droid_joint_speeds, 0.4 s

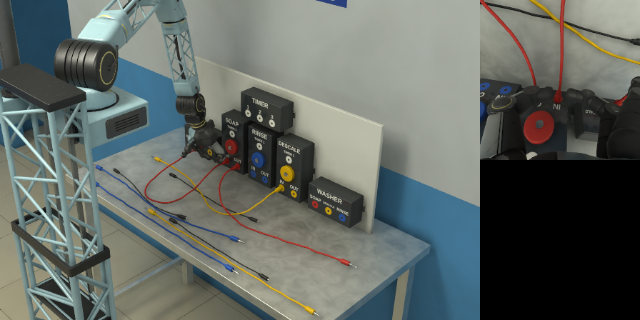R joints -27 71 -10 108 5 -16 -76, 665 158 105, 33 -4 -94, -9 99 -8, 19, tips 0 -22 158, 30 125 157, 0 20 160, -30 124 157. Torso joints 908. Camera -898 -1564 1382, 62 62 -48, 71 -71 0

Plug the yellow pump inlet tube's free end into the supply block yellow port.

[0.10, -0.03, 0.06, 0.04, -0.23, -0.08, -0.18, 0.87, 0.000, 0.000, 0.000, 0.000, 0.000, 0.000, 0.000, 0.000, 0.000, 0.000, 0.000, 0.000, -0.001]
